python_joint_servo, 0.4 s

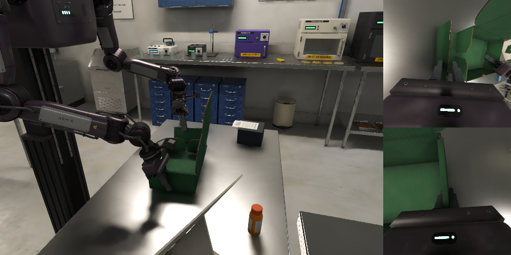R joints -1 9 -31 77 7 -49 23, 466 -108 20, 42 3 -91, 7 -100 0, 9. L joints -8 19 7 84 -62 -31 63, 423 215 80, 31 -49 -82, 5 -85 52, 23. Torso joints 940. Base. Camera 719 -722 544, -24 87 -42, 96 26 -1
right.servo_j([-0.025, 0.166, -0.535, 1.348, 0.114, -0.852, 0.397])
right.gripper.move(0.009)
left.servo_j([-0.144, 0.334, 0.116, 1.461, -1.083, -0.549, 1.102])
left.gripper.move(0.023)
torso.move(0.940)
base.move(0.000, 0.000, 0.000)

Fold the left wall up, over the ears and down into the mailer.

right.servo_j([-0.024, 0.162, -0.566, 1.313, 0.154, -0.795, 0.401])
right.gripper.move(0.007)
left.servo_j([-0.135, 0.330, 0.123, 1.442, -1.095, -0.532, 1.105])
left.gripper.move(0.053)
